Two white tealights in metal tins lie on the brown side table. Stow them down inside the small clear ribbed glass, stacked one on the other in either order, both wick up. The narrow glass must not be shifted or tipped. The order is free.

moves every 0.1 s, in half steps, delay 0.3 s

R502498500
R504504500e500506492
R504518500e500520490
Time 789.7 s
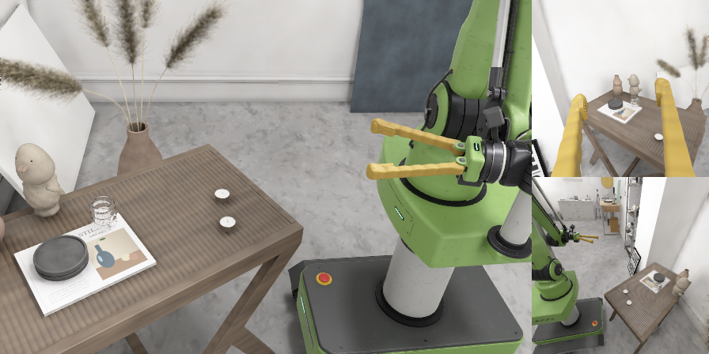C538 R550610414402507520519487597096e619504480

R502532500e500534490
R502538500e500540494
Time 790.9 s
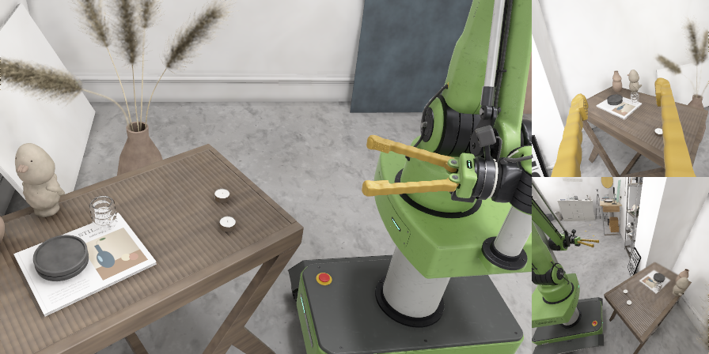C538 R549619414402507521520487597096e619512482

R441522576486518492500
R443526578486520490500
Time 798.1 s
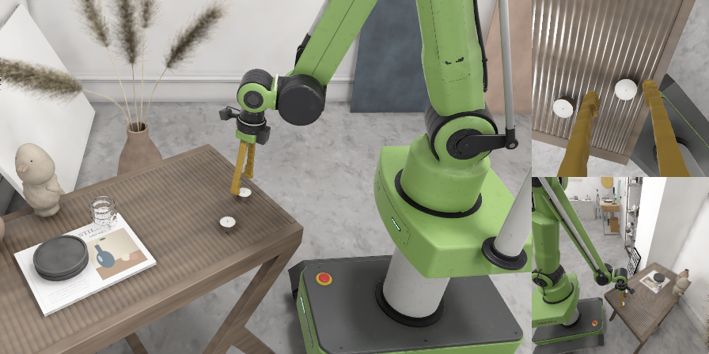C538 R499698494492600501539503592064e572522486

R504522502
R502516502
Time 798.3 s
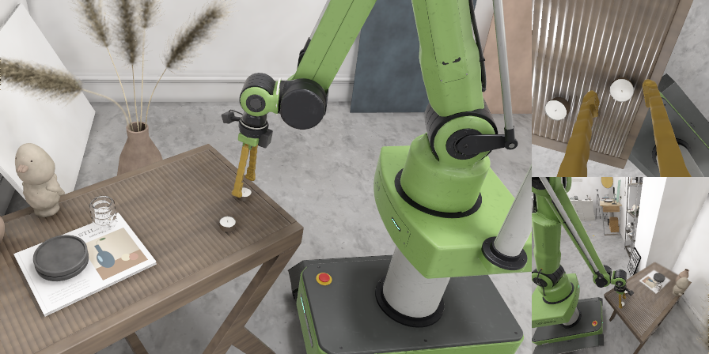C538 R500702495491600501539503592064e568523487

hold
hold
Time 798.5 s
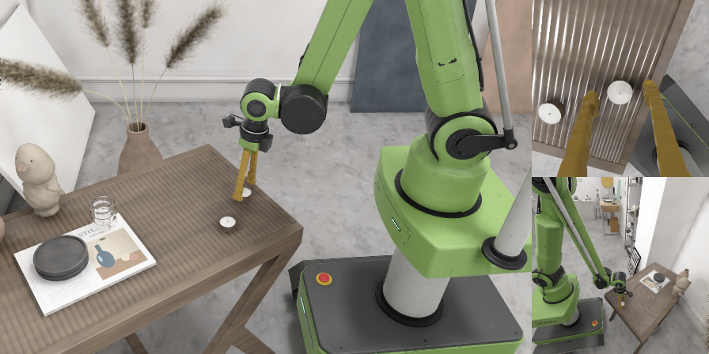C538 R500705495491600501539503592064e565525488

hold
hold
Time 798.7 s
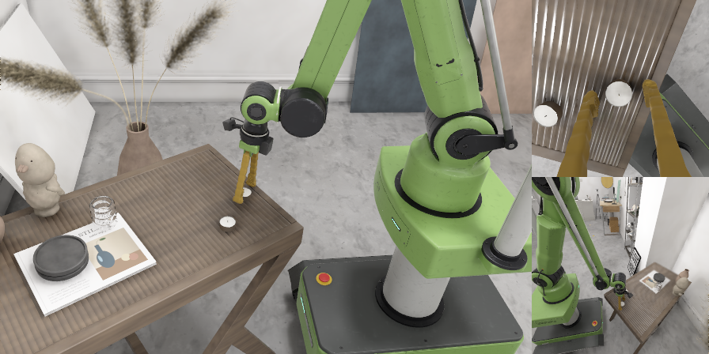C538 R500706495491600501539503592064e563526488

R502498500500500500460
hold
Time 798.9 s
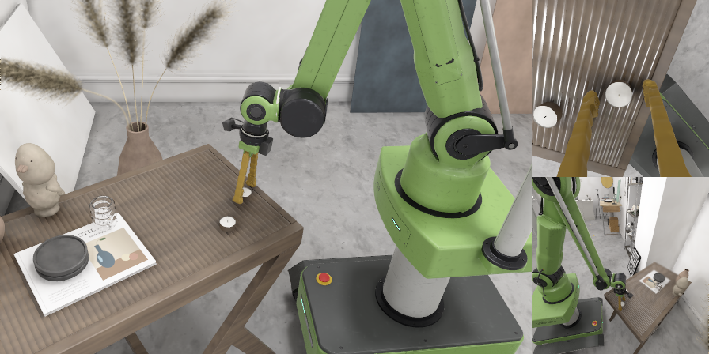C538 R500706495492600501539503592064e563526488

hold
hold
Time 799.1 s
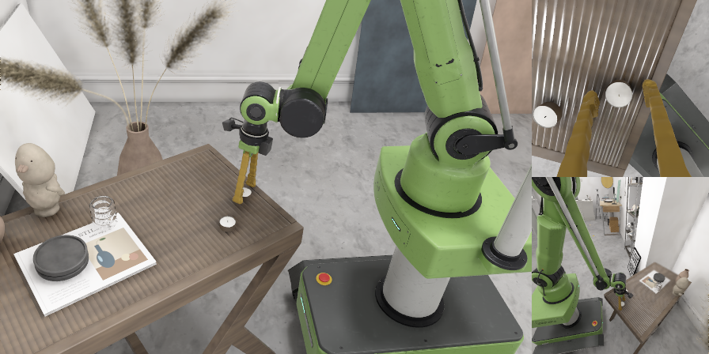C538 R500706495492600501539503592064e563526488

hold
hold
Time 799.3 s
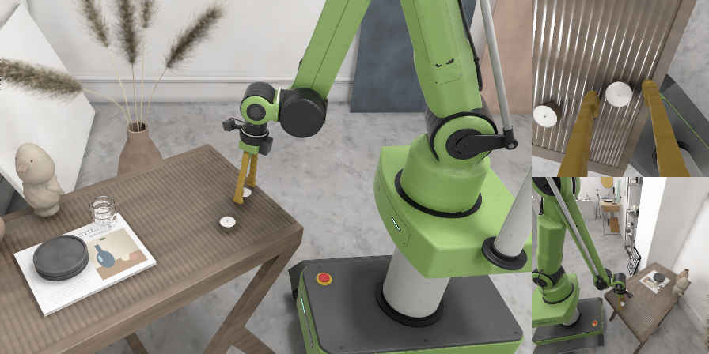C538 R500706495492600501539503592056e563526488

hold
hold
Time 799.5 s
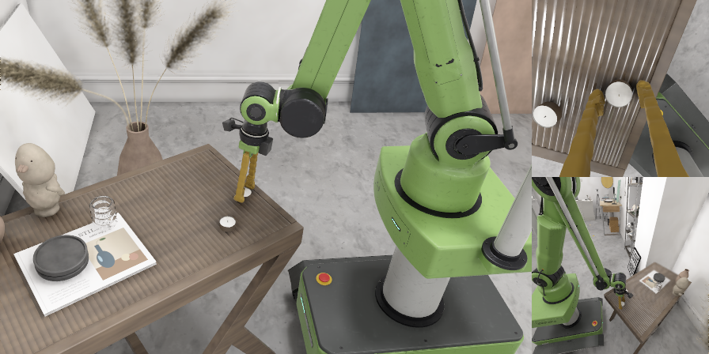C538 R500706495492600501539503592039e563526488

hold
hold
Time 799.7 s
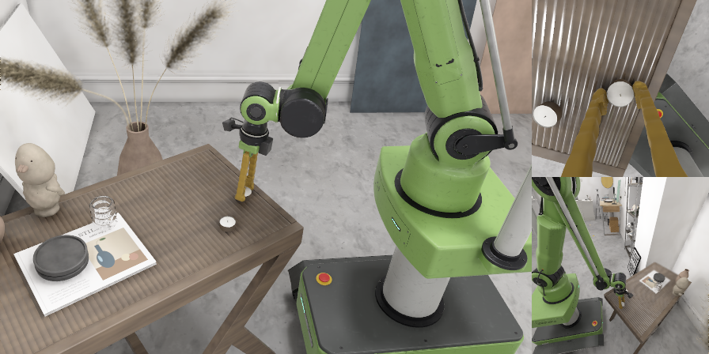C538 R500706495492600501539503592037e563526488

R500496500
R500484500
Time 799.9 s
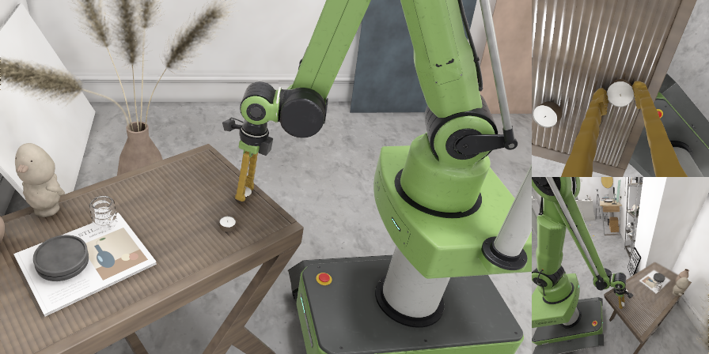C538 R500706495492600501539503592036e563526488

R496468498
R486450494
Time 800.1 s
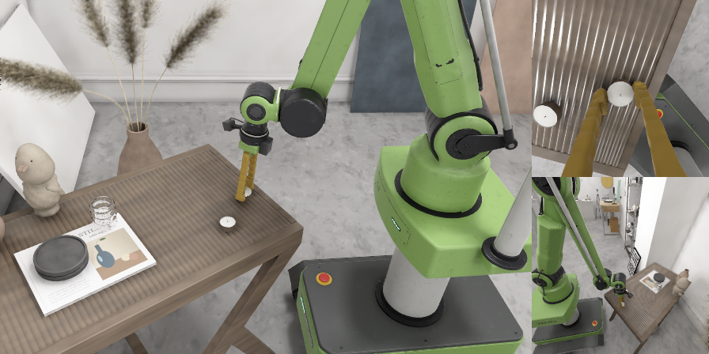C538 R500706495492600501539503592036e563526488

R470436487500498500500
R445434476500496502500
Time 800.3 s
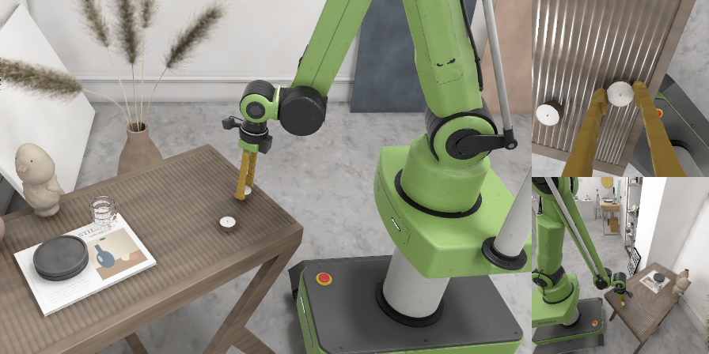C538 R500703495492600501539502592036e567524488

R423444467500494502500
R409458461500492502500
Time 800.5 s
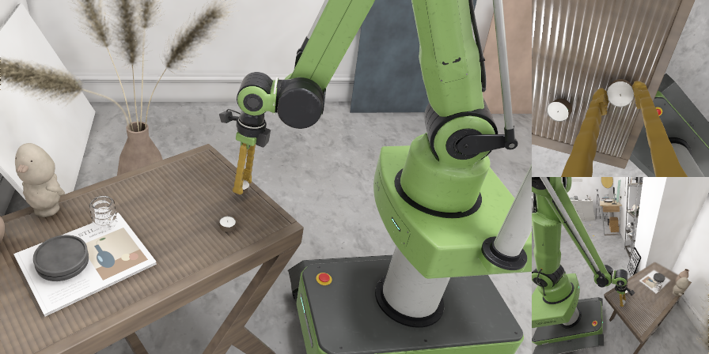C538 R497696494493600501539502592036e574521486

R405470459498492502500
R402480457498490502500
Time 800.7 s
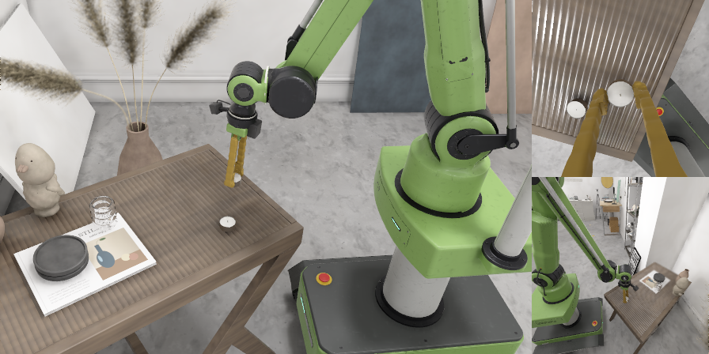C538 R489690490493600501537502593036e577520484

R400486457498490502500
R398490458498490504500
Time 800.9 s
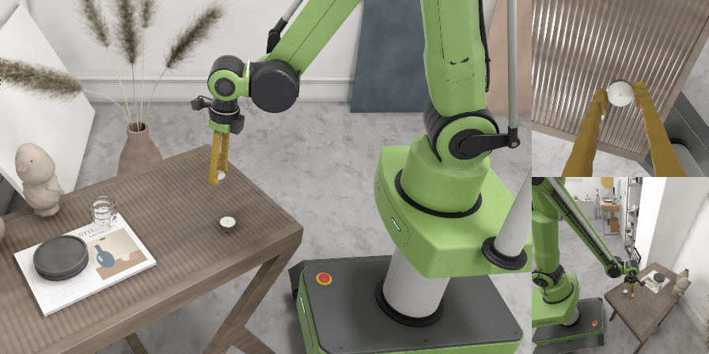C538 R478686486493600501534502594036e574520482

R398492458498492504500
R400496457500492502500
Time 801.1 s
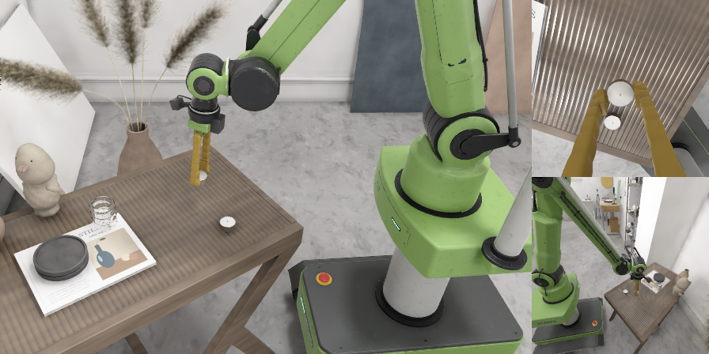C538 R468685481493600501531502595036e569523481

R400498457500490502500
R398500458498490502500
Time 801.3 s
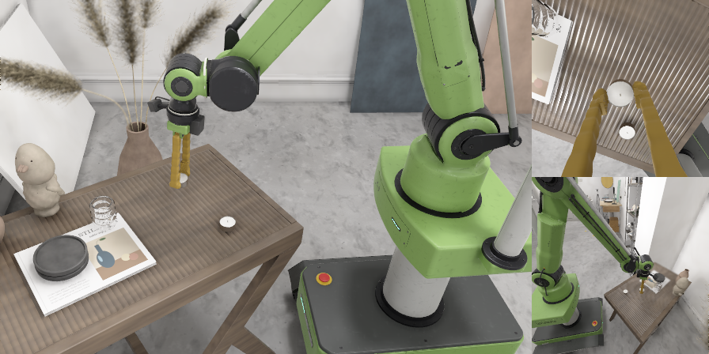C538 R457684476492600500528502596036e563525479

R401502459498492502500
R409504461
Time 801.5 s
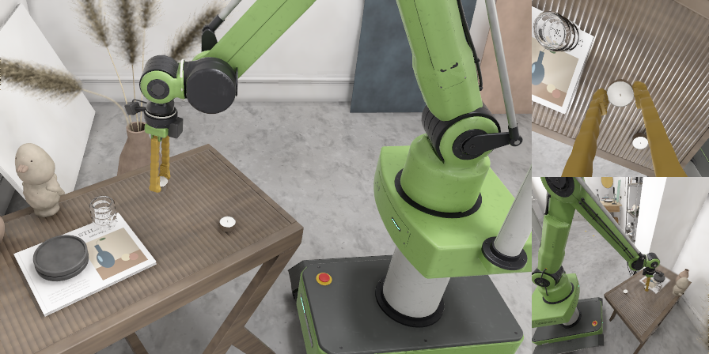C538 R446684471493600500524502597036e557529477

R421506465500496504500
R441506476
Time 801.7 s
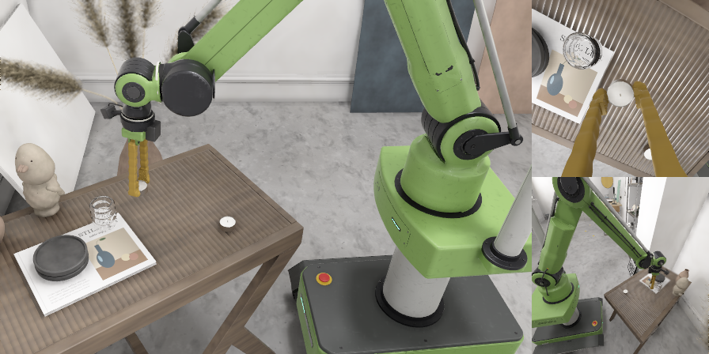C538 R435684467493600499521502598036e550533476

R463502483
R484498493
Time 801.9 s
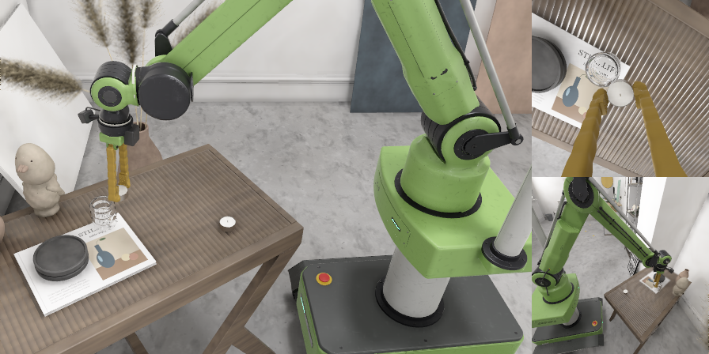C538 R426685463493600500520502598036e544537474

hold
hold
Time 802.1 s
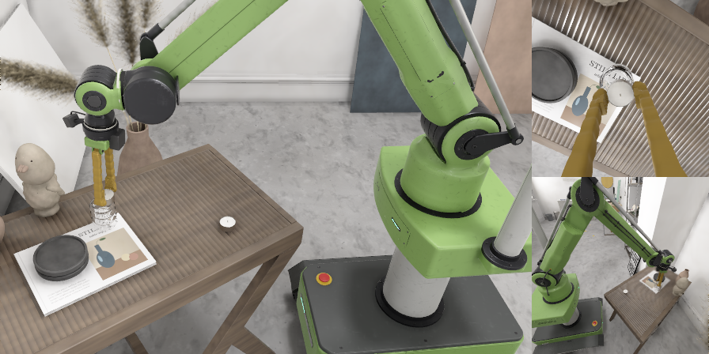C538 R422686461492600500519502598036e542539473

R502498500
hold
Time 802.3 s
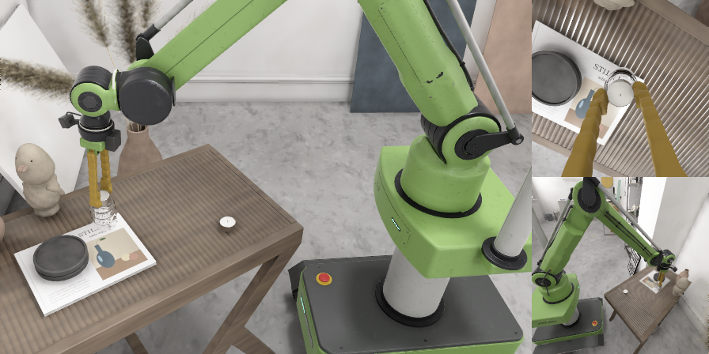C538 R421686460491600499519502598036e541540473

R500502500
R500508500
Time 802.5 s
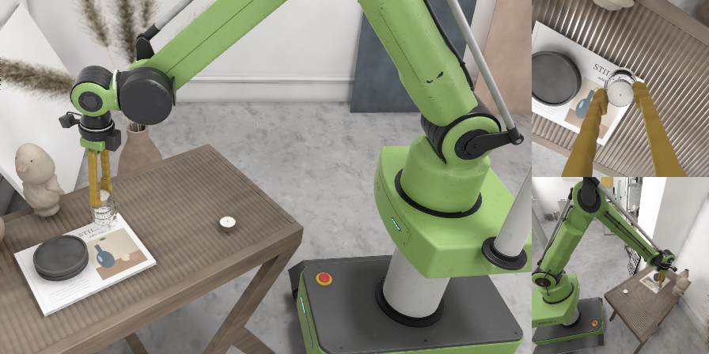C538 R421686460491600499519502598036e541540473

R500510500
R502508500
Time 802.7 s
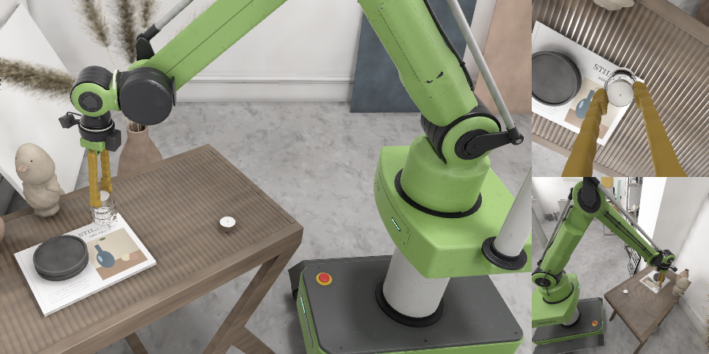C538 R421686460491600499519502598036e541540473

hold
hold
